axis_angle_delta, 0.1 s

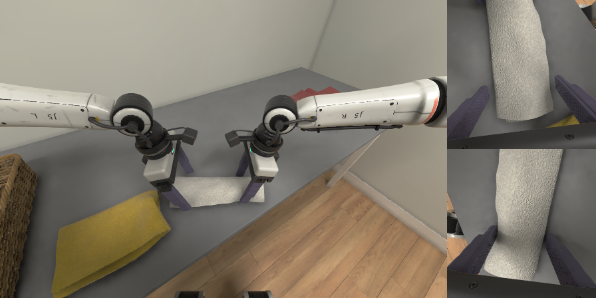R 415 -58 802, -2 20 -98, 100 7 0, 83. L 401 107 817, 2 -21 -98, -100 -7 0, 112. Base. Head 0 46. Camera 151 0 1234, 70 0 -72, 0 -100 0

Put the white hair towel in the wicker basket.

right position: 0.0 0.0 0.0
left position: 0.1 -0.1 -0.9; rotation: 0.67 0.59 -0.45 0.1
base: 0.0 0.0 0.0
